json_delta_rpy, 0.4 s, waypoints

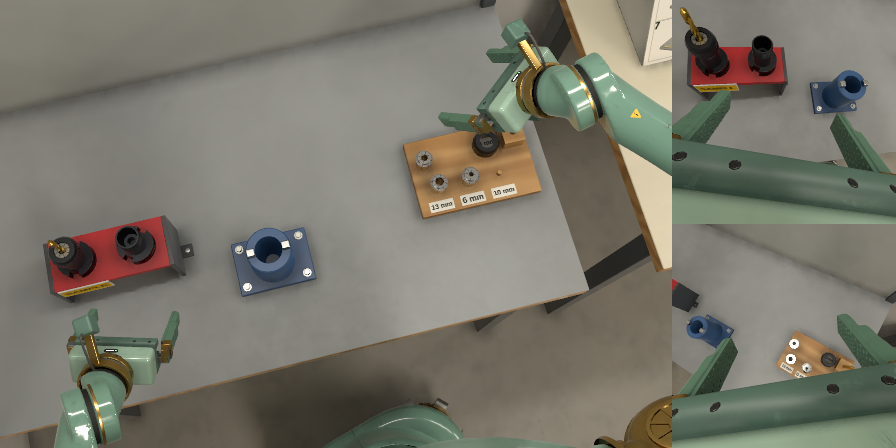R 522 -376 1217, 59 25 -77, 40 -92 1, 110. L 496 207 1093, 58 -35 -73, -53 -85 0, 110. Camera 204 16 2240, 23 -12 -97, -50 -87 -1

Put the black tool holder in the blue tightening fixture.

{"right": {"position": {"x": 0.3, "y": -0.1, "z": -107.8}}, "left": {"position": {"x": -0.4, "y": 0.4, "z": 0.4}, "rotation": {"roll": -0.1, "pitch": 0.0, "yaw": -0.1}}}
